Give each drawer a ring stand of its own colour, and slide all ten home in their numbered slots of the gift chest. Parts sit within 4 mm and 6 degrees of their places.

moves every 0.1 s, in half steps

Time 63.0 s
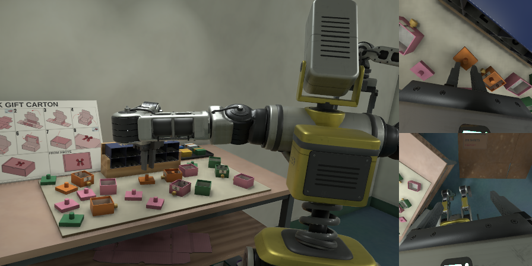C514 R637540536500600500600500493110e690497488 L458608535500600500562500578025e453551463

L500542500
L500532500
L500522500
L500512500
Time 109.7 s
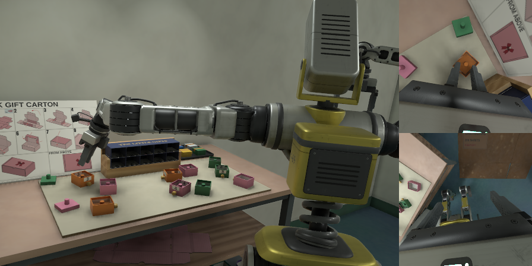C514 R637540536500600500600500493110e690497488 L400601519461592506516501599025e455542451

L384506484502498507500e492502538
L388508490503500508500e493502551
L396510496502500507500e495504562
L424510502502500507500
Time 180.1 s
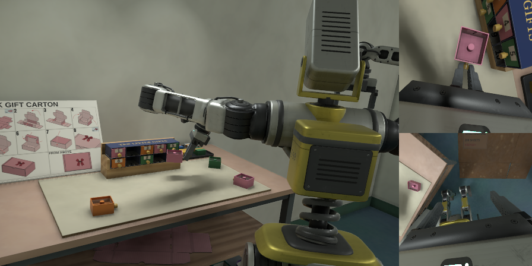C514 R637540536500600500600500493110e691496488 L490601552459591499496500600012e462537503

L426508420500574500500
L422512424499574502500
L418518429497574501500e485542307
L413522438498574499500e513544308
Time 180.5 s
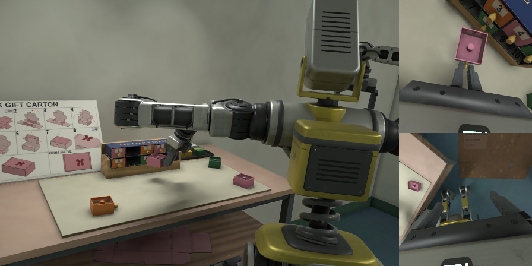C514 R637540536500600500600500493110e691496488 L473603536465591520550500587012e453544465

L407524457500570500500
L408520477499560502500
L429514500499540502500
L457506517499520502500
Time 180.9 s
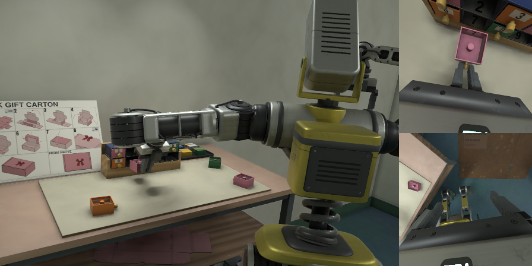C514 R637540536500600500600500493110e690496488 L455607530477591533581499558012e458547441

L481502516e496506509
Le499506504
hold
L500500500
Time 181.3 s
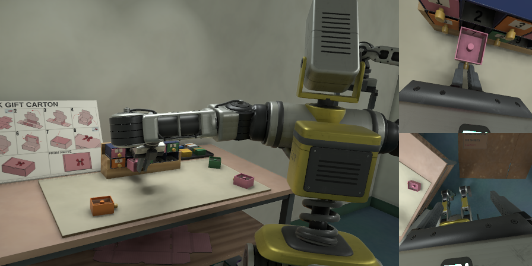C514 R637540536500600500600500493110e690496488 L453608532477591533583500556012e458548442

hold
L497500503502500501500
L495500507
L494500510
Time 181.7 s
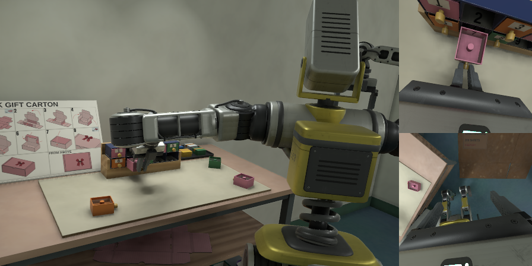C514 R637540536500600500600500493110e690496488 L452608533477591534583500556012e458548443

L494500510
L494500510
L493498512
L500500500500500500500
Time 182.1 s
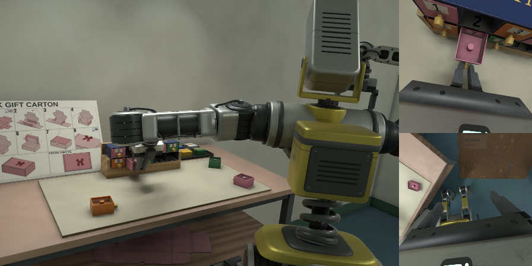C514 R638540536500600500600500493110e690496488 L451607534477592533583500556012e457547445

L500502500502500501500
L500502500
hold
hold
hold
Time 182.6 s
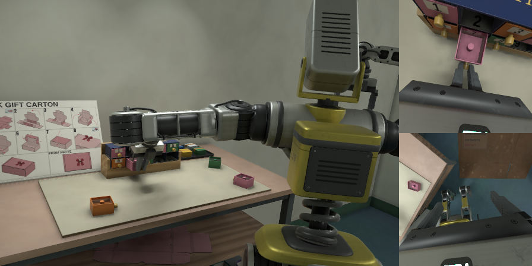C514 R637540536500600500600500493110e690496488 L451608534477591534583500556012e457547444

L503498497
L506498491
L507500488
L506502490
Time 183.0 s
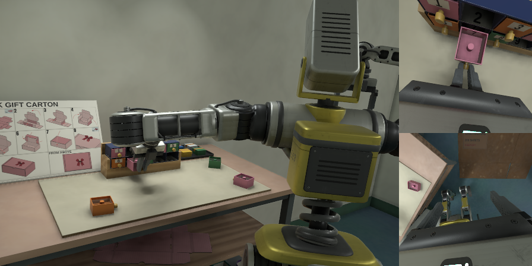C514 R637540536500600500600500493110e690496488 L453607532477591534583500556012e457547443

L505502493
hold
hold
hold
L499500504502502501500
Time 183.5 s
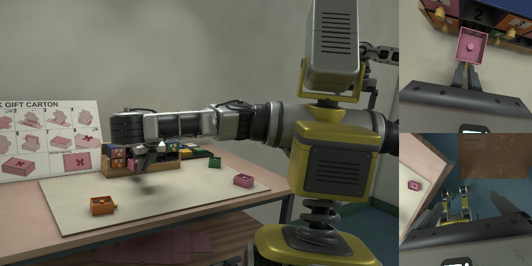C514 R637540536500600500600500493110e690496488 L453608532477591534583500556012e458547442

L497500507
L494500509502502501500
L494500510502502501500
L494498510502502501500
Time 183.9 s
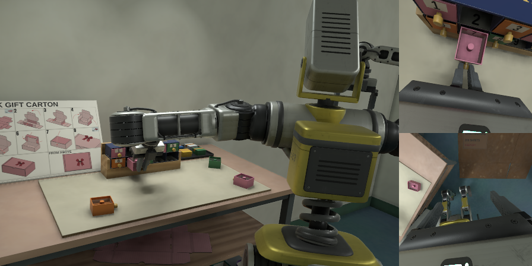C514 R637540536500600500600500493110e690496488 L452608534477590536584500554012e457547443

L494498510
L494500510
L500500500500500500500
L503498499502500501500
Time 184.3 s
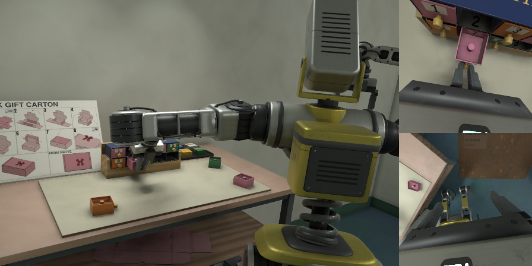C514 R637540536500600500600500493110e690496488 L451608534477591536584500554012e457547444

hold
hold
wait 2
L503498497
L507498492
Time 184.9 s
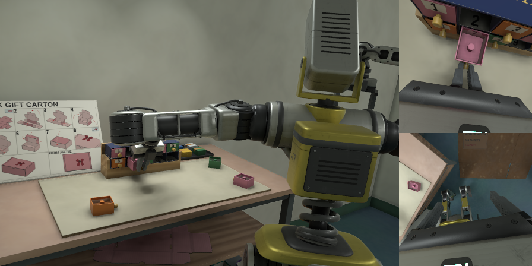C514 R637540536500600500600500493110e690496488 L452607534477590536584500554012e457547443

L508500490
L506500490
hold
L501500498
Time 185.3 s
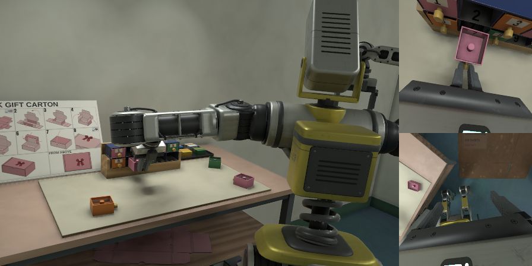C514 R637540536500600500600500493110e690496488 L453608532477590536584500554012e458547441

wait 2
L499500502
L498500506499498497500
L496502509498496495500
L494500509
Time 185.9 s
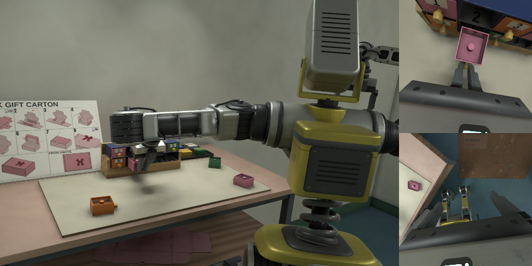C514 R637540536500600500600500493110e690496488 L453608533478591535583499555012e457547443

L494500509
L494500510
L494500510
L492498510
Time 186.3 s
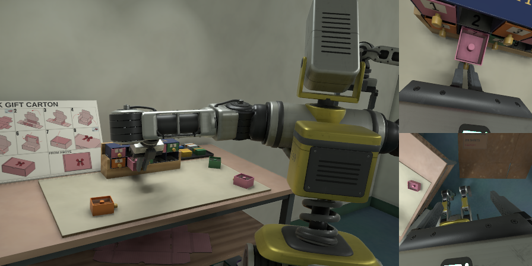C514 R637540536500600500600500493110e690496488 L452608534479592534583498555012e457546445

L500500500
hold
hold
hold
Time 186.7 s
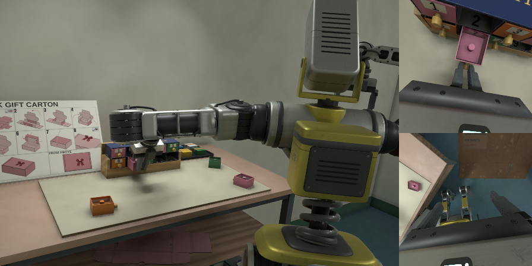C514 R637540536500600500600500493110e690496488 L452608534479591535583498555012e457546445

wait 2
L497500501
L494498504
L493498508498498499500
L492500510
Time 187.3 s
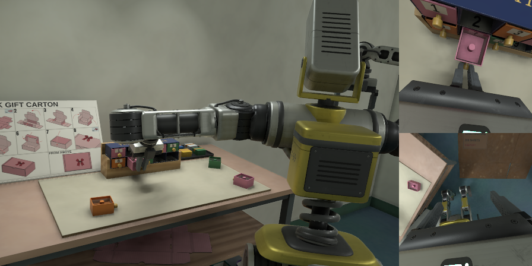C514 R638540536500600500600500493110e690496488 L451608535480592533583498556012e457546445

L500500500502500501500
hold
hold
hold
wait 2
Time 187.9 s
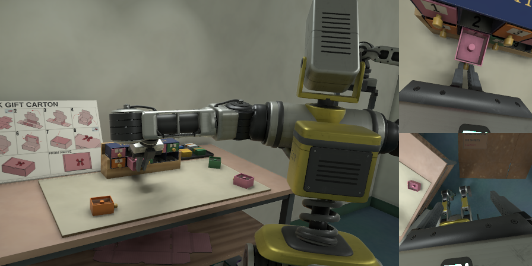C514 R637540536500600500600500493110e690496488 L451608534479592534583498555012e457546445

L501500496500498500500
L506500491
L509500488
L509500488
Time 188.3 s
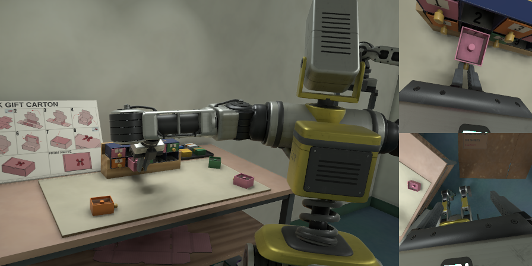C514 R637540536500600500600500493110e690496488 L453608533479592534583498556012e457546443

hold
hold
hold
hold
L496498505498500499500
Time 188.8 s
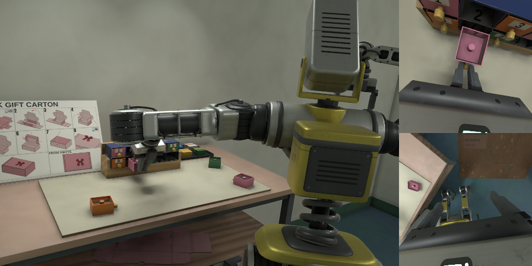C514 R637540536500600500600500493110e690496488 L453608532479592534583498556012e457546443

L494496509496498499500
L496496509
L496498509
L492500510
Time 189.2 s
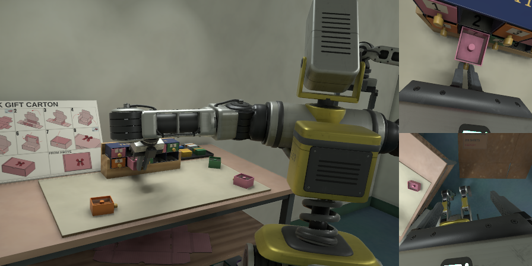C514 R637540536500600500600500493110e690496488 L452607534479592532582499557012e456546445

L492500510
L494500510
L500500500
hold
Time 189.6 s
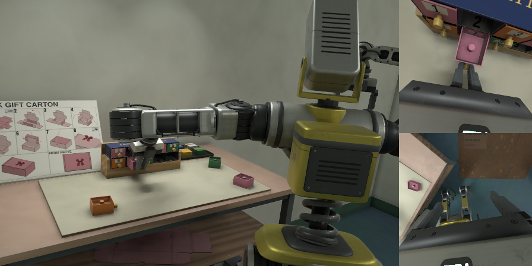C514 R637540536500600500600500493110e690496488 L451607534480593532582499557012e456545446

L500500500500500500500
hold
L502500501
hold
hold
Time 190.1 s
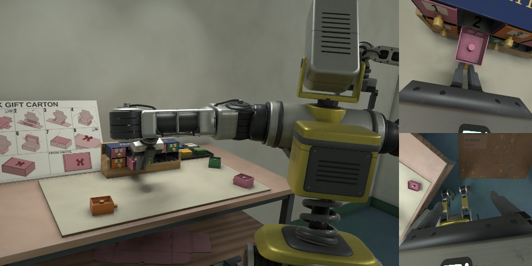C514 R637540536500600500600500493110e690496488 L452607535480593532582499557012e456545446

L498498506503500499500
L496498509
L496498511
L500500500500500500500
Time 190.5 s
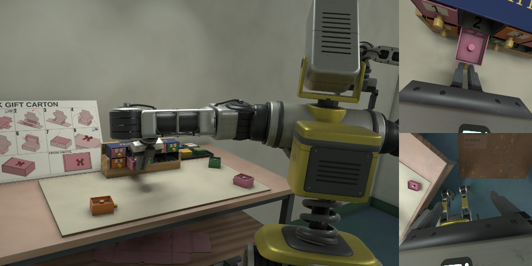C514 R637540536500600500600500493110e690496488 L451607535480593531582498557012e456545447

L502498501502500501500
hold
hold
L499500502
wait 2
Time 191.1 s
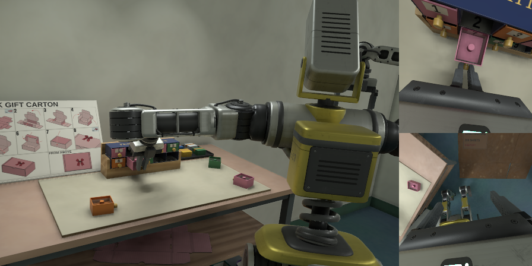C514 R637540536500600500600500493110e690496488 L452607535480593532582498557012e456545446

L503498499502500501500
L506498496
L508500490
L507500488
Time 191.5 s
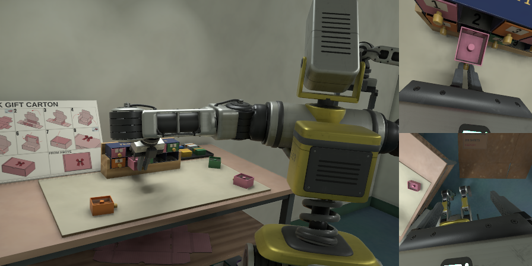C514 R637540536500600500600500493110e690496488 L453607534480592533582498557012e457545445

L504500491
L502500494
hold
L500500500
hold
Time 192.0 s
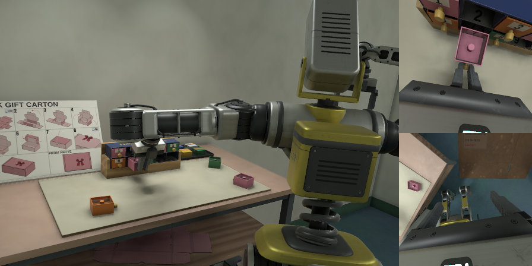C514 R637540536500600500600500493110e690496488 L453607533480592533582498557012e457545444

L499500504
L497500507498502499500
L498502510499502497500
L496502509
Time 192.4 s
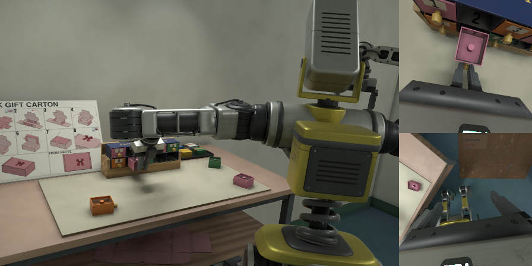C514 R637540536500600500600500493110e690496488 L453607534481593532583497556012e457545445

L494500510
L494500510
L494500510
L493498512
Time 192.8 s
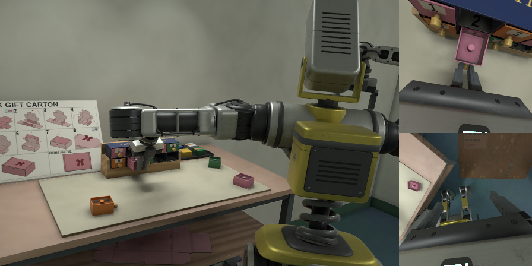C514 R637540536500600500600500493110e690496488 L452607535482593531583497556012e456545447

L500500500502500501500
L503500499
hold
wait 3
L500498500
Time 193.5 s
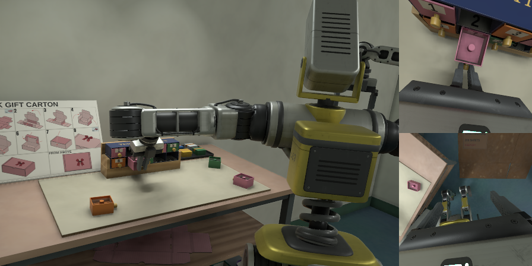C514 R637540536500600500600500493110e690496488 L452607535482593532583497556012e456545447

L497498503
L495498507498500499500
L492500510
L500500500
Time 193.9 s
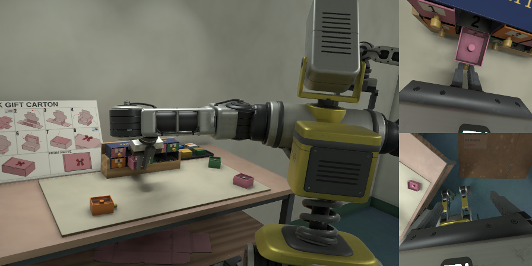C514 R637540536500600500600500493110e690496488 L452607535483594531583497556012e456544448

hold
hold
hold
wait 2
L502500494
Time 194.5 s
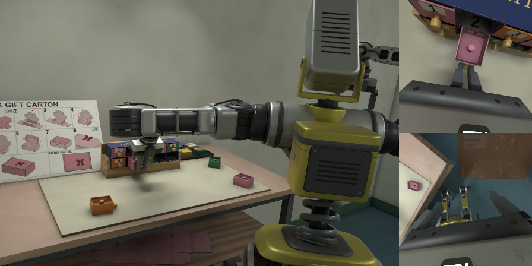C514 R637540536500600500600500493110e690496488 L452607535482593531583497556012e456544447

L506500490
L507500488
L508500490
L505500493
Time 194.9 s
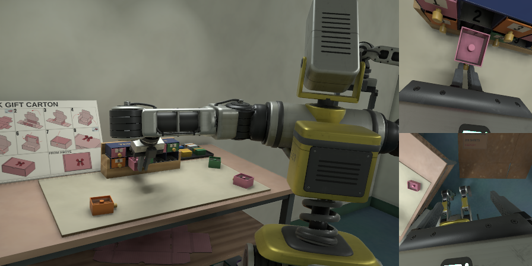C514 R637540536500600500600500493110e690496488 L453607533482593532583497556012e457544445

hold
hold
hold
L497500501
L494500504498498499500
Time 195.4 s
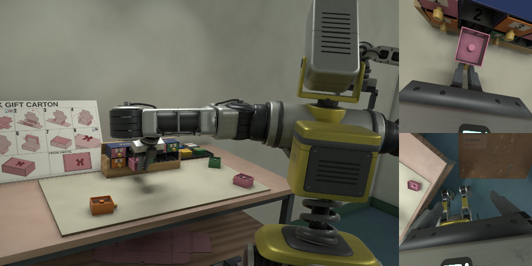C514 R637540536500600500600500493110e690496488 L453607533482593531583497556012e457544445

L493500506496498499500
L493500508
L493500508498500499500
L493500508
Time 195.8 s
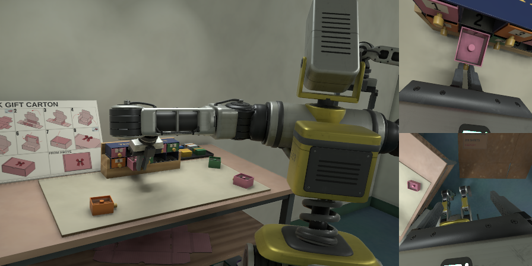C514 R637540536500600500600500493110e690496488 L452607534482594529582498557012e456544447

L492500510
L494500510
hold
L499500502
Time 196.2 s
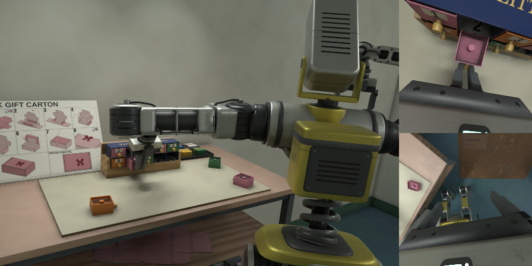C514 R637540536500600500600500493110e690496488 L450607536482594529582498557012e455544449

hold
hold
L490500513
L480500529
L474500539
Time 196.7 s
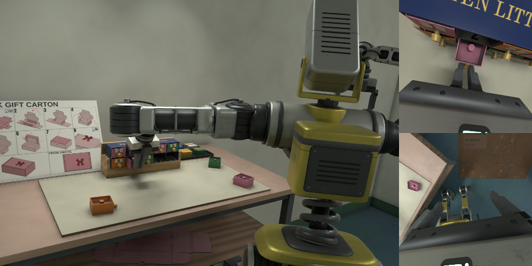C514 R637540536500600500600500493110e690496488 L448607540483594529582498557012e455544452

L471500540
L479498532
L485498522
L490500513
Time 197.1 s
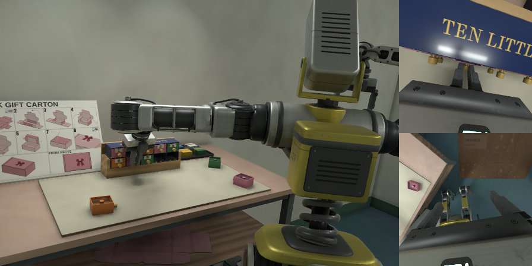C514 R637540536500600500600500493110e690496488 L443607546483594529582498557012e453543459

L494500510
L496500505
L499500502500500500513
hold
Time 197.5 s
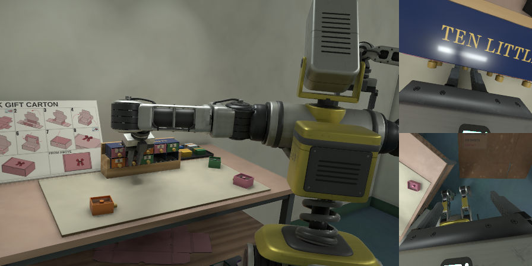C514 R637540536500600500600500493110e690496488 L443607547483594529582498557025e453543460

hold
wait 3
L508500484
L521500463500498500500e506508464
L530496434502488501500e511510438
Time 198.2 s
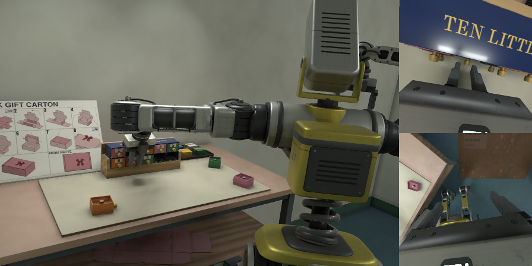C514 R637540536500600500600500493110e690496488 L445607544482594529582498557025e454544456

L534494412502478501500e519508419
L529490398502464501500e526502411
L517488395501452503500e531502415
L507486395499442502500e533500421
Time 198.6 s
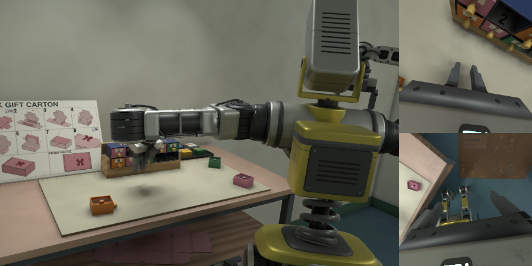C514 R637540536500600500600500493110e690496488 L451605523474593525565498576025e459545438

L500486397499436502500e534500434
L493488398499430504500e533502442
L486490400499426504500e533502449
L480492404499424504500e529500458
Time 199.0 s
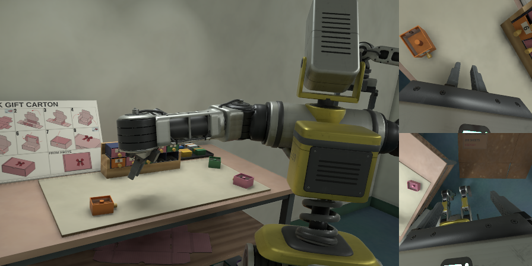C514 R637540536500600500600500493110e690496488 L450603501463593508520499598025e467545424

L479496406499422504500e527502463
L478506414499424504500e522504472
L476516424497430503500e512494485
L484526448497452501500e502476494
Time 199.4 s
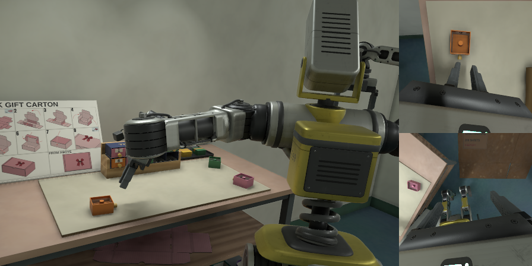C514 R637540536500600500600500493110e691496488 L445604482462592486465500594025e472545418

L491528473497476501500e497482503
L497518490
L498504499500498500500
hold
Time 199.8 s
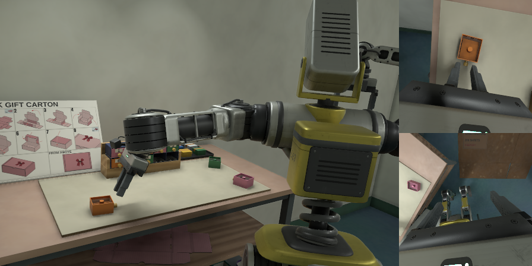C514 R637540536500600500600500493110e690496488 L444607479464591481455500589025e471543419

hold
L497514501
L494528500
L494538500
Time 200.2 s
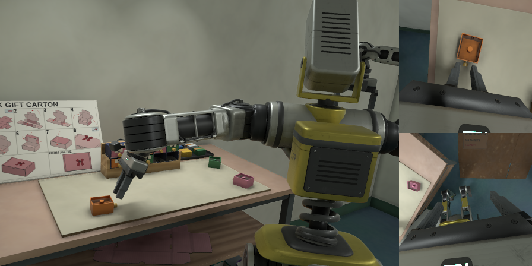C514 R637540536500600500600500493110e690496488 L443610479464591481455500589025e471543419

L494542500
L497534501
L499522502
L500512500e493486506
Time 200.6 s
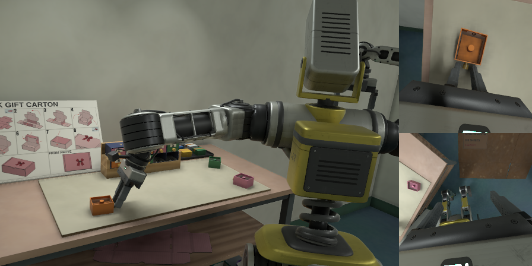C514 R637540536500600500600500493110e690496488 L443617479464591481455500589025e469544421

L500508500500502500475e496484505
Le497490503
hold
hold
